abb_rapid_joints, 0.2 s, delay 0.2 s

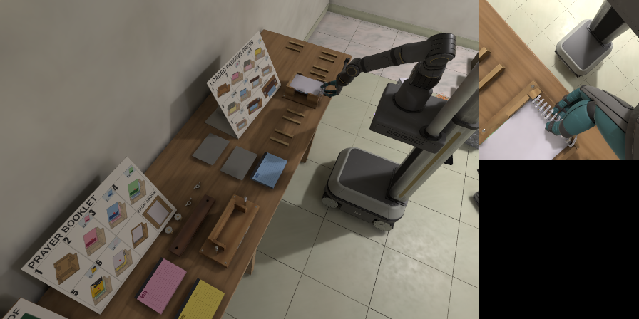R joints -91 33 -72 130 44 26 167, 441 101 61, 85 -3 -53, -53 -7 -85, 14, tips 14 24 105, 18 51 106, 3 51 105. Torso joints 503. Base. Camera 274 1292 1097, 27 -50 -82, -88 -47 0
MoveAbsJ [-90.8,32.7,-72.0,130.2,44.4,26.4,167.3], vmax, fine, tool0;
g_MoveTo 14.0;
Set_thumb [13.5,24.4,105.1];
Set_index [18.5,51.1,105.9];
Set_middle [3.1,50.9,104.9];
Set_torso [503.5];
Set_base [0.0,0.0,0.0];

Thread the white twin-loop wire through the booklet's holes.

MoveAbsJ [-92.0,39.7,-73.8,126.8,45.4,32.6,169.3], vmax, fine, tool0;
g_MoveTo 0.0;
Set_thumb [14.0,30.7,103.7];
Set_index [18.0,46.0,104.5];
Set_middle [3.2,49.9,104.7];
